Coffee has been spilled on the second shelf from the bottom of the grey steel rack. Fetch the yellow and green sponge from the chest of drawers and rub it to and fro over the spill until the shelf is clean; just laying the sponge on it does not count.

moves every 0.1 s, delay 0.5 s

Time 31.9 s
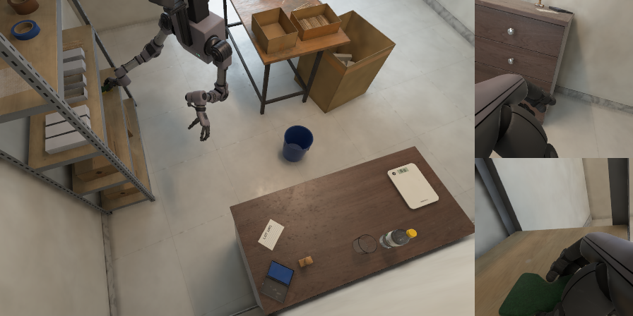C563 R234892607428562467455495589040t515517625i523571625m505572627r489540564l473538559e340834646 L435832462449570451427495568096t515512623i526395624m505394625r484394622l460398603e468851558

R515500455
R513500463
R510500472
R506501485
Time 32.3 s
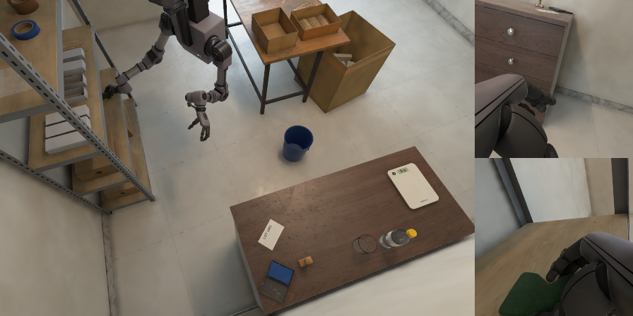C563 R240892589428562468455495589040t515517625i523571625m505572627r489540564l473538559e344838633 L435831462449570451427495568096t515512623i526395624m505394625r484394622l460398603e468851558

hold
hold
R501500497
hold
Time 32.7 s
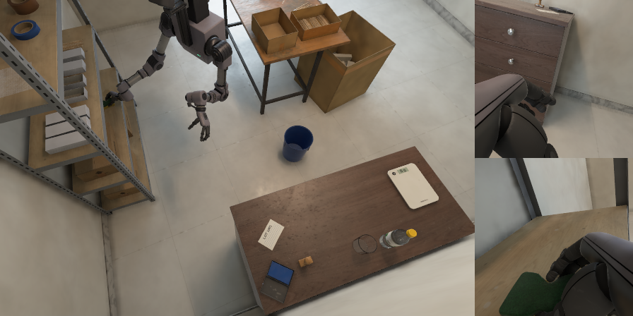C563 R246892571428562468455495589039t515518625i523572625m505573627r489540564l473538559e347838619 L435831461449570451427495568096t515512623i526395624m505394625r484394622l460398603e468851558

Rt500501500i500502500m500501499r500500501
Rt500492500i501512500m500511499l500500501
Rt500486500i502518500m500517499r500500501
Rt500487500i502516500m500515499r500500501
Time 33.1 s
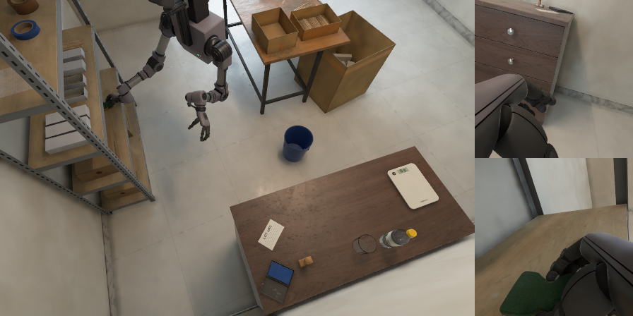C563 R247892568428562468455494589039t515518625i523572625m505573627r489540564l473538559e347838616 L435831462449570451427495568096t515512623i526395624m505394625r484394622l460398603e468851558

Rt499489499i501511499m500512499
Rt500496499i500504499m500504499
Ri500500499
R500498500t500499500i500501500m500501500
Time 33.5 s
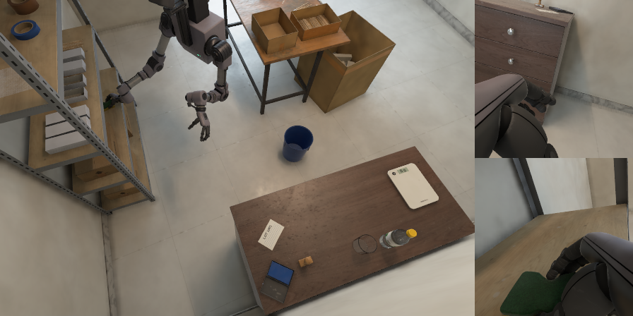C563 R247892568428562468455495589047t515515625i523576626m505577626r489540565l473538559e347838616 L435831462449570451427495568096t515512623i526395624m505394625r484394622l460398603e468851558

R503491501t500495500i500505500m500505500
R507483503t500493501i501507501m500507501
R512475506t500495500m500505500
R518471508
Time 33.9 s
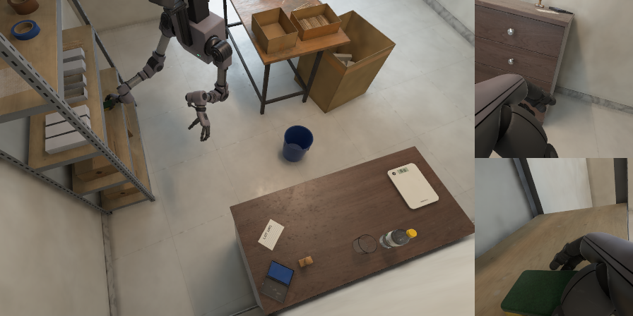C563 R247892567428562467455495589077t515501624i525593625m505593625r489540566l473538559e347838616 L435831461449570451427495568096t515512623i526395624m505394625r484394622l460398603e468851557

R527474510500500501500
R536479512499500502500
R543485514499500502500
R544489514499500502500
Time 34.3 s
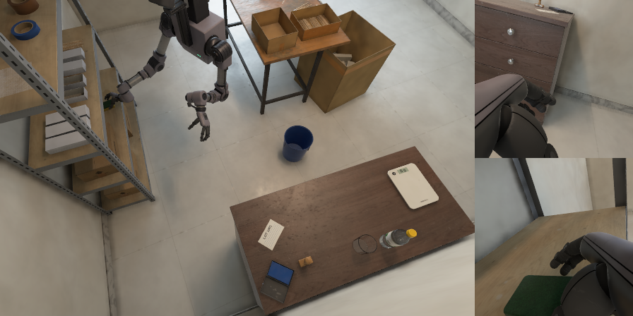C563 R249888568428562467455495589085t515497624i525597625m505597625r489540566l473538559e349839619 L435831461449570451427495568096t515512623i526395624m505394625r484394622l460398603e468851557

R542490513499500502500
R541490513499500502500
R537492512499500502500
R531494510499500502500
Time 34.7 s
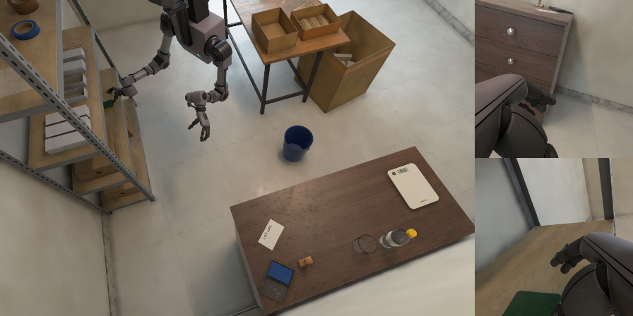C563 R260876572428561467455495589089t515495624i525599626m505599625r489540566l473538560e357844630 L435831461449570451427495568096t515512623i526395624m505394625r484394622l460398603e468851557

R519496506
hold
hold
hold
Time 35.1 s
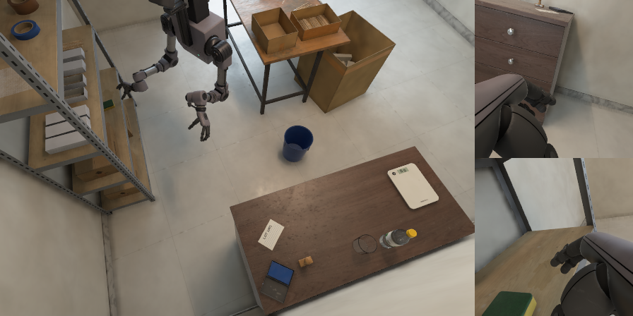C563 R279871578427559466455495589089t515495624i525599626m505599625r489540566l473538560e371849641 L435831461449570451427495568096t515512623i526395624m505394625r484394622l460398603e468851557

hold
hold
hold
hold
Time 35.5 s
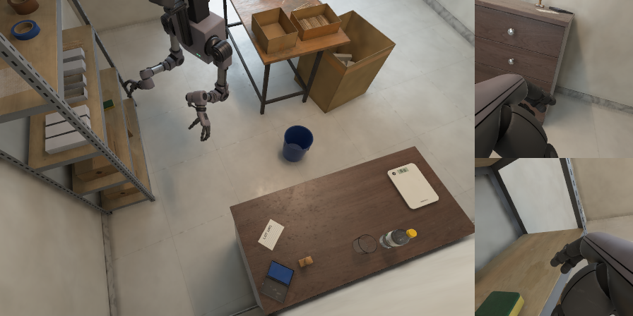C563 R288869581426557465455495589089t515495624i525599626m505599625r489540566l473538560e380850644 L435831462449571451427495568096t515512623i526395624m505394625r484394622l460398603e468851557

hold
hold
hold
hold
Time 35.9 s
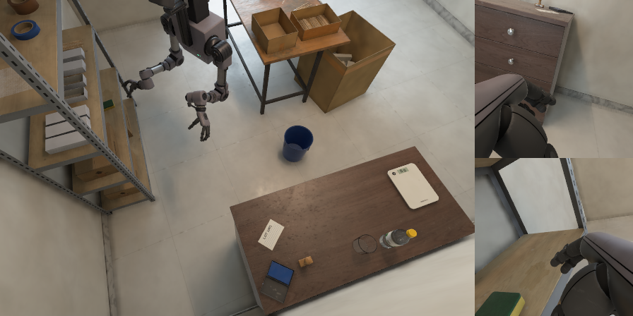C563 R288869581426557465455495589089t515495624i525599626m505599625r489540566l473538560e380850644 L435831462449570451427495568096t515512623i526395624m505394625r484394622l460398603e468851558

hold
hold
hold
hold
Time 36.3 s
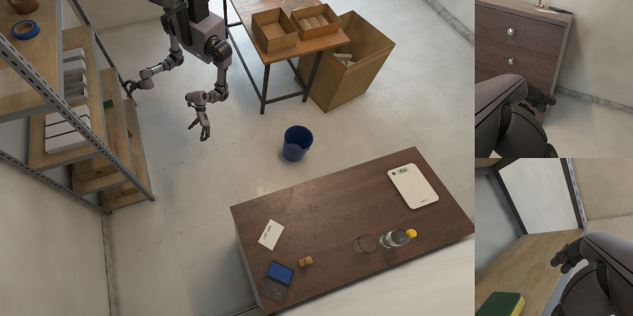C563 R288869581426557465455495589089t515495624i525599626m505599625r489540566l473538560e380850644 L435831461449570451427495568096t515512623i526395624m505394625r484394622l460398603e468851558

hold
hold
hold
hold
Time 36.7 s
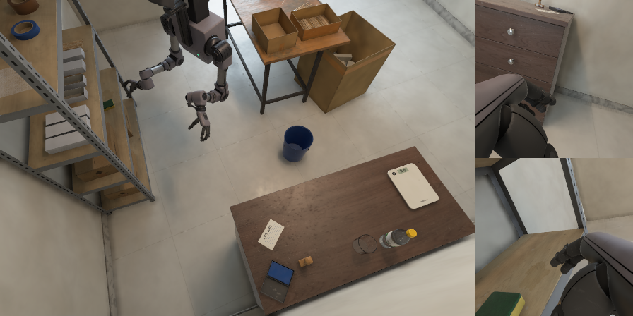C563 R288869581426557465455495589089t515495624i525599626m505599625r489540566l473538560e380850644 L435831461449570451427495568096t515512623i526395624m505394625r484394622l460398603e468851558

hold
hold
hold
hold
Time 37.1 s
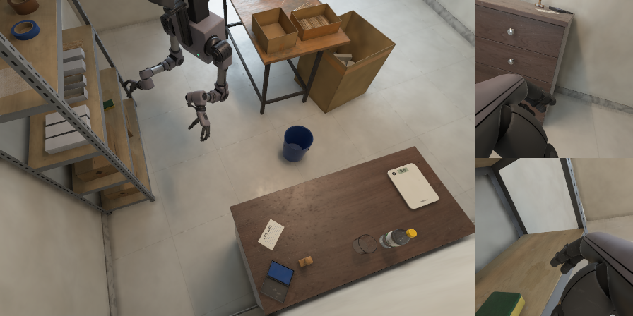C563 R288869581426557465455495589089t515495624i525599626m505599625r489540566l473538560e380850644 L435831461449570451427495568096t515512623i526395624m505394625r484394622l460398603e468851558

done
